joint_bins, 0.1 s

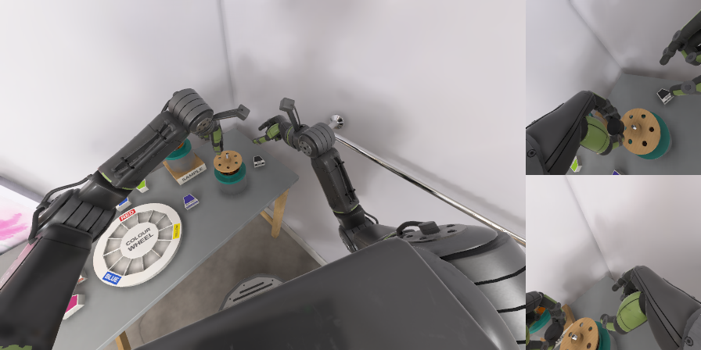R joints 17 21 -6 127 21 -76 76, 524 -171 232, 47 67 -58, 82 -57 1, 31, tips 15 15 124, 15 79 125, 6 43 74, -10 40 65, -22 39 59. L joints 68 10 -62 93 35 -95 55, 534 -34 212, 0 0 -100, -99 17 0, 23, tips 15 -26 124, 24 -63 125, 6 -64 125, -10 -43 56, -22 -41 51. Torso joints 447. Base. Camera 93 -27 608, 57 -21 -80, -34 -94 0

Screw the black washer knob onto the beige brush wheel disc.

128 128 128 128 128 128 128 82 128 128 128 128 128 128 128 128 128 128 128 128 128 128 128 127 125 126 126 126 128 130 22 128 128 128 128 128 128 128 128 128 128 128 128 128 128 128 128 128 128 128
